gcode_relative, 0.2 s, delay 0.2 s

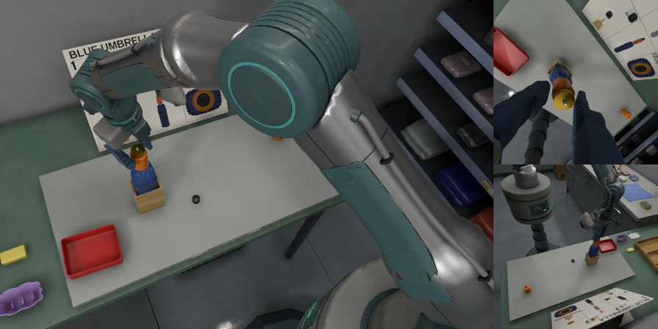R 664 79 282, 3 -21 -98, 17 -96 21, 41. Base. Camera 218 310 1015, 30 -43 -85, -69 -72 12

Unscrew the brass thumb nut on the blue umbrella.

G91 G1 X-6.5 Y2.4 Z0.4 A0.0 B-0.3 C-25.6 S41.2
